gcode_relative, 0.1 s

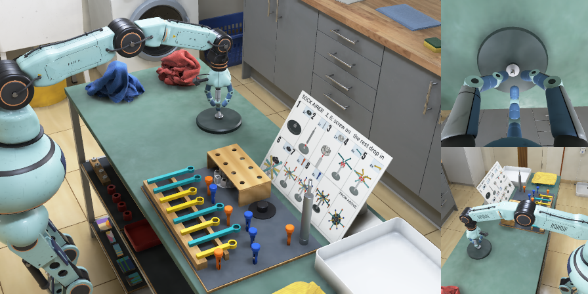R 695 33 76, 0 1 -100, 51 86 1, 26, tips 0 -21 147, 18 11 147, -18 11 147. Base. Camera -148 -1638 1158, 38 74 -56, 89 -45 0

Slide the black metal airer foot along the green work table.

G91 G1 X0.4 Y-1.0 Z-4.2 A-0.2 B-0.3 C0.0 S26.3
